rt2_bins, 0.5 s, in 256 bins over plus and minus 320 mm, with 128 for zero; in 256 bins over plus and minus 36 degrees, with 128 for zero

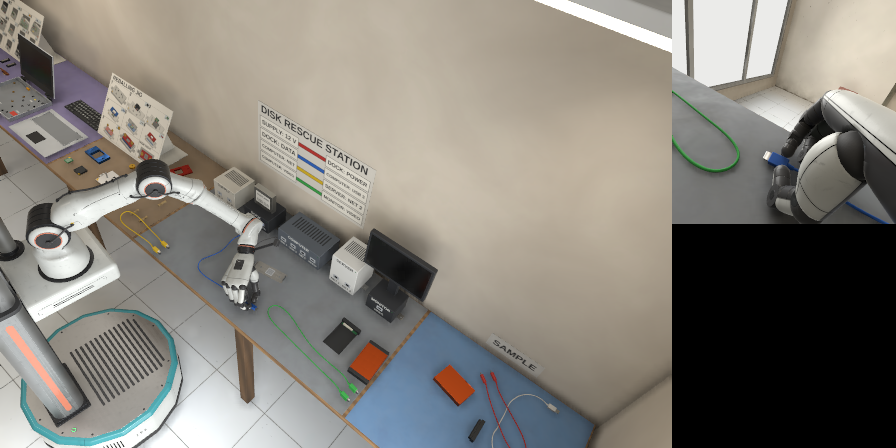R 491 -443 6, -9 -45 -89, -89 -37 28, 4, tips 25 48 155, 25 85 157, 9 62 106, -14 57 94, -31 55 85. Base. Camera -83 -1258 1550, 52 44 -73, 72 -69 11

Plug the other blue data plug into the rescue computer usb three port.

0 121 127 128 128 126 109 253 128 128 128 128 128 128 128 128 128 128 128 128 128 128 128 128 128 128
